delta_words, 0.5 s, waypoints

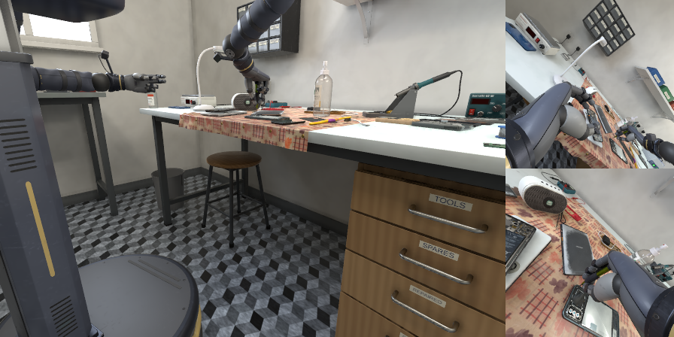R 15 39 1003, 10 99 13, 63 -16 76, 2, tips 15 38 124, 24 57 125, 6 53 124, -10 42 56, -22 42 51. L -383 -49 1109, 97 0 -24, -24 0 -97, 35, tips 15 -22 124, 24 -72 125, 6 -72 125, -10 -40 66, -22 -39 59. Base. Camera 856, 0 29 96, 100 0 0

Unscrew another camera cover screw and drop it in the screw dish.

R right 2 down 8 near 2 tipnear 1 ccw 23 close 2t502516494i498491497m500495497r500500500l500500500 L right 1 down 1 away 1 tipaway 0 close 1t500500500i500500500m500500500r500500500l500500499 B500500500
